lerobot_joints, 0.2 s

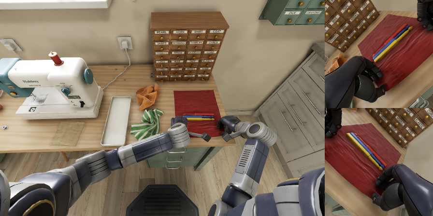R joints 99 -3 -67 101 25 -73 -47, 425 -300 241, 3 1 -100, 97 22 3, 21, tips 15 31 123, 21 67 125, 4 67 125, -12 65 122, -28 67 109. L joints -1 28 -69 84 -8 -75 64, 422 -94 242, 3 -1 -100, -98 17 -3, 20, tips 16 -32 123, 21 -67 126, 4 -66 125, -12 -67 122, -28 -69 109. Torso joints 587. Base. Head 0 55. Camera 104 0 904, 57 0 -82, 0 -100 0
{"right_j1.pos": 98.7, "right_j2.pos": -3.1, "right_j3.pos": -66.7, "right_j4.pos": 100.9, "right_j5.pos": 24.9, "right_j6.pos": -72.6, "right_j7.pos": -47.4, "right_grip.pos": 22, "right_thumb_x.pos": 15.2, "right_thumb_y.pos": 31.2, "right_thumb_z.pos": 123.2, "right_index_x.pos": 20.8, "right_index_y.pos": 67.4, "right_index_z.pos": 125.0, "right_middle_x.pos": 4.1, "right_middle_y.pos": 67.5, "right_middle_z.pos": 124.8, "right_ring_x.pos": -12.3, "right_ring_y.pos": 65.5, "right_ring_z.pos": 122.0, "right_little_x.pos": -27.9, "right_little_y.pos": 67.4, "right_little_z.pos": 109.2, "left_j1.pos": -1.4, "left_j2.pos": 27.6, "left_j3.pos": -69.2, "left_j4.pos": 84.2, "left_j5.pos": -8.3, "left_j6.pos": -75.1, "left_j7.pos": 63.5, "left_grip.pos": 21, "left_thumb_x.pos": 15.5, "left_thumb_y.pos": -31.9, "left_thumb_z.pos": 123.5, "left_index_x.pos": 20.8, "left_index_y.pos": -67.1, "left_index_z.pos": 125.5, "left_middle_x.pos": 3.9, "left_middle_y.pos": -66.5, "left_middle_z.pos": 125.4, "left_ring_x.pos": -12.1, "left_ring_y.pos": -66.7, "left_ring_z.pos": 121.6, "left_little_x.pos": -27.6, "left_little_y.pos": -68.5, "left_little_z.pos": 109.1, "t1.pos": 587.0, "forward.pos": 0.0, "left.pos": 0.0, "turn_left.pos": 0.0, "pan.pos": 0.0, "tilt.pos": 55.1}

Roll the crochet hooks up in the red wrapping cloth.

{"right_j1.pos": 98.8, "right_j2.pos": -3.2, "right_j3.pos": -66.6, "right_j4.pos": 100.4, "right_j5.pos": 25.0, "right_j6.pos": -72.2, "right_j7.pos": -47.7, "right_grip.pos": 5, "right_thumb_x.pos": 16.2, "right_thumb_y.pos": 45.2, "right_thumb_z.pos": 119.2, "right_index_x.pos": 20.8, "right_index_y.pos": 58.4, "right_index_z.pos": 123.0, "right_middle_x.pos": 4.1, "right_middle_y.pos": 63.5, "right_middle_z.pos": 123.8, "right_ring_x.pos": -12.3, "right_ring_y.pos": 62.8, "right_ring_z.pos": 122.0, "right_little_x.pos": -27.8, "right_little_y.pos": 64.7, "right_little_z.pos": 109.2, "left_j1.pos": -1.6, "left_j2.pos": 27.7, "left_j3.pos": -69.1, "left_j4.pos": 83.7, "left_j5.pos": -8.2, "left_j6.pos": -74.9, "left_j7.pos": 63.7, "left_grip.pos": 29, "left_thumb_x.pos": 14.5, "left_thumb_y.pos": -22.9, "left_thumb_z.pos": 125.5, "left_index_x.pos": 20.8, "left_index_y.pos": -67.0, "left_index_z.pos": 125.6, "left_middle_x.pos": 3.9, "left_middle_y.pos": -66.6, "left_middle_z.pos": 125.6, "left_ring_x.pos": -12.1, "left_ring_y.pos": -66.0, "left_ring_z.pos": 121.6, "left_little_x.pos": -27.5, "left_little_y.pos": -67.9, "left_little_z.pos": 109.0, "t1.pos": 586.5, "forward.pos": -0.1, "left.pos": 0.1, "turn_left.pos": 0.0, "pan.pos": 0.1, "tilt.pos": 55.0}
